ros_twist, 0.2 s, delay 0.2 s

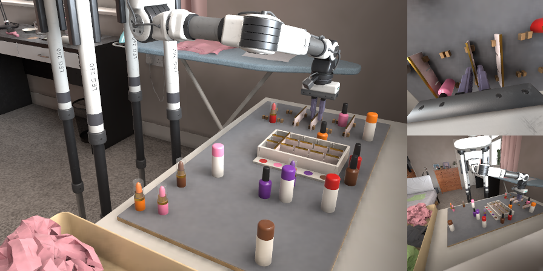R 557 431 42, 0 1 -100, -95 -32 0, 13. Base. Camera 1224 -638 540, -69 59 -43, 65 76 0

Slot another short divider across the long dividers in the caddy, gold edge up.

twist: {linear: {x: 0.000, y: 0.000, z: 0.000}, angular: {x: 0.00, y: 0.00, z: 0.00}}
gripper: {position: 0.000}
cmd_vel: {linear: {x: 0.000, y: 0.000}, angular: {z: 0.00}}
